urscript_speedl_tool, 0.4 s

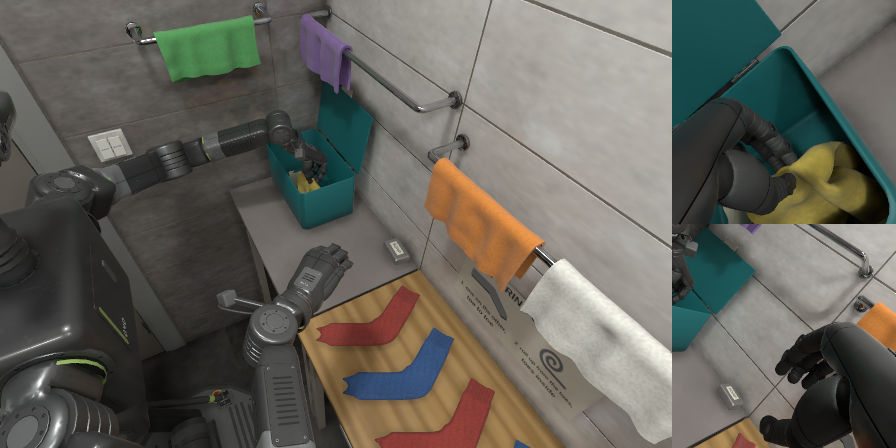R -23 610 442, 25 82 52, 36 -57 74, 41, tips 14 19 125, 21 75 126, 4 75 126, -12 76 121, -28 78 109. L -70 778 919, -9 99 -5, -89 -10 -44, 3, tips 11 -39 123, 21 -56 125, 5 -58 126, -12 -51 121, -28 -53 109. Base. Camera 1755, 0 73 69, 100 0 0

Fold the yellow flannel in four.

speedl(in_tool([0.000, 0.000, 0.000, 0.00, 0.00, 0.00]), a=5) # right
rq_move(145) # right
set_thumb([0.000, 0.000, 0.000]) # right
set_index([0.000, 0.000, 0.000]) # right
set_middle([0.000, 0.000, 0.000]) # right
set_ring([0.000, 0.000, 0.000]) # right
set_little([0.000, 0.000, 0.000]) # right
speedl(in_tool([-0.002, -0.016, 0.019, 0.00, 0.00, 0.00]), a=5) # left
rq_move(255) # left
set_thumb([0.000, 0.000, 0.000]) # left
set_index([0.000, 0.000, 0.000]) # left
set_middle([0.000, 0.000, 0.000]) # left
set_ring([0.000, 0.000, 0.000]) # left
set_little([0.000, 0.000, 0.000]) # left
set_base([0.000, 0.000, 0.000])
